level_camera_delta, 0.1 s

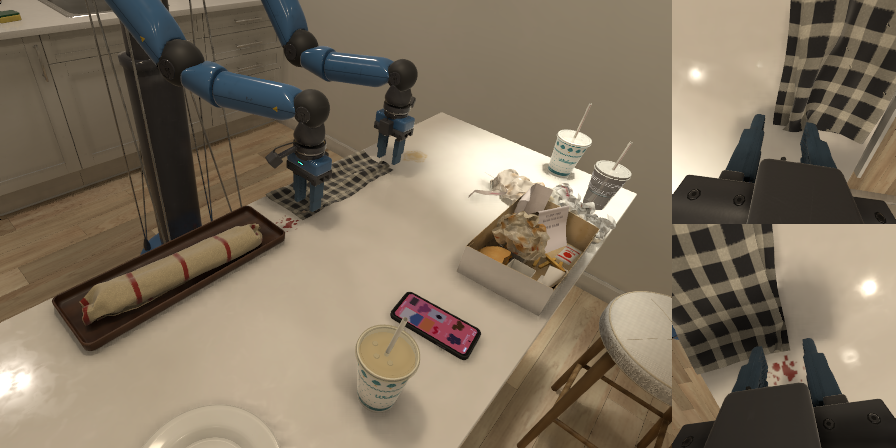R -12 592 818, 2 100 -1, 72 -2 -69, 40. L 201 593 1054, 2 100 -2, -72 3 69, 41. Base. Camera 1560, 6 63 78, 100 -9 0

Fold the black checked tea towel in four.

R492467508496500496500 L495468505496500495500 B500500500
